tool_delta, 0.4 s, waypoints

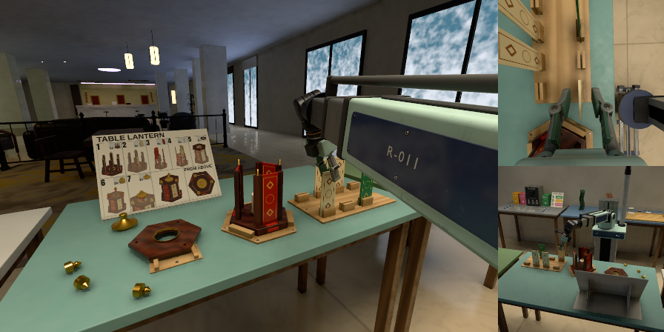R 249 216 687, 37 91 18, 44 0 -90, 36. Camera 365, 0 26 97, 100 2 0

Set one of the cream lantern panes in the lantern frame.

R499499505500500500464
